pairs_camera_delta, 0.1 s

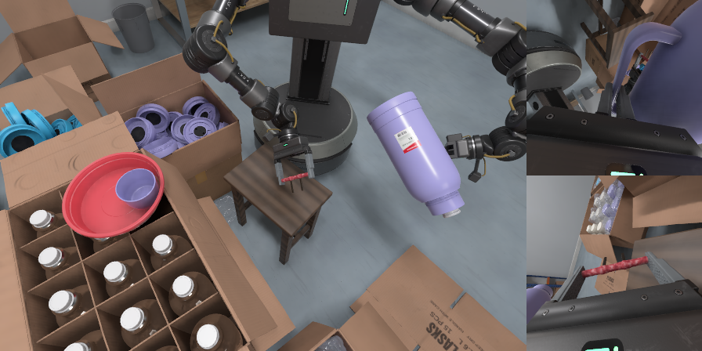R 103 8 896, 15 98 -14, -73 21 65, 105. L 472 -62 862, -86 11 50, -50 3 -87, 9. Camera 1277, -1 -56 -83

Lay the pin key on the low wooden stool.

R: position x=-14 y=+28 z=+14 rotation rx=-2.7 ry=-22.5 rz=+4.5 grip=-10 | L: position x=+10 y=-4 z=+2 rotation rx=-0.4 ry=-0.5 rz=+0.3 grip=-9
